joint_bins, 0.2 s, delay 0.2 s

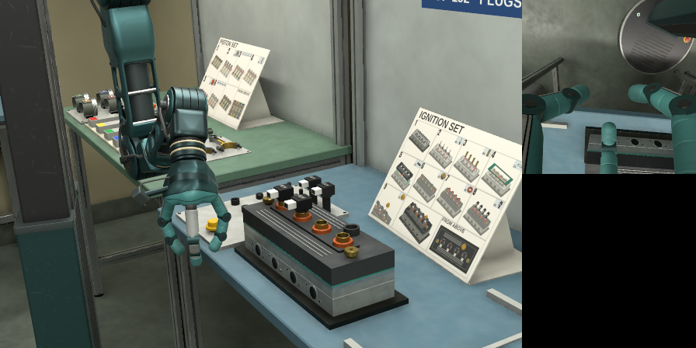R joints 72 -2 131 -16 -93 -161, 147 -307 197, 0 0 -100, 13 99 0, 50, tips 0 -33 152, 29 17 153, -29 17 152. Torso joints 845. Base. Camera 64 -1447 715, 17 93 -33, 98 -20 -6

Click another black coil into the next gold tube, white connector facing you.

89 114 141 117 123 142 86 128 128 128 128 128 128 128 128 128 128 128 128 128
